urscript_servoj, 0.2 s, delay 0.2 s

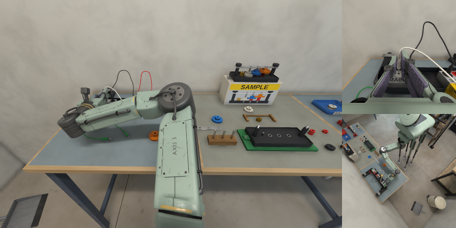R joints 9 108 -104 105 20 -91 -73, 838 326 101, 100 -1 -8, -1 -100 1, 9. Torso joints 549. Base. Head 0 38. Camera 242 0 441, 79 0 -61, 0 -100 0
servoj([0.1531, 1.8842, -1.8074, 1.8361, 0.3461, -1.5898, -1.2770])
rq_move(237)
set_torso([0.549])
set_base([0.000, 0.000, 0.0000])
set_head([-0.0008, 0.6614])

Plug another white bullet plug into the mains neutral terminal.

servoj([0.1448, 1.8490, -1.8364, 1.8340, 0.3180, -1.5945, -1.2563])
rq_move(255)
